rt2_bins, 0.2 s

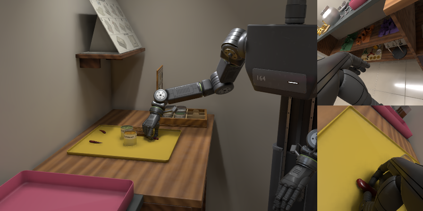R 216 -539 1, 2 1 -100, 93 35 2, 6, tips 15 26 90, 16 50 91, 5 37 57, -8 33 52, -17 32 47. L 267 149 3, 0 0 -100, -98 18 0, 81, tips 13 10 103, 18 -89 104, 3 -90 105, -11 -90 102, -24 -88 86. Base. Camera 1141 583 521, -63 -74 -24, -76 65 0

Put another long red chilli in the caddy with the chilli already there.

0 128 128 128 128 128 128 255 128 128 128 128 128 128 128 128 127 128 128 128 128 128 127 128 128 128 128 128 128 0 128 128 128 128 128 128 128 128 128 128 128 128 128 128 128 128 128 128
